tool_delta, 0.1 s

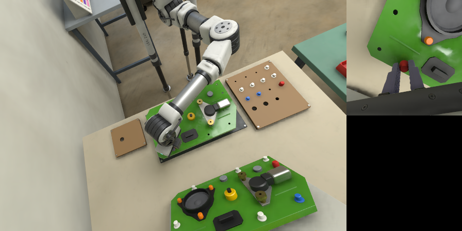R -129 643 149, -1 100 0, 42 0 91, 18. Base. Camera 705, -18 90 40, 98 20 0

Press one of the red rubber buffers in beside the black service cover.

R500500512500500500483 B500500500
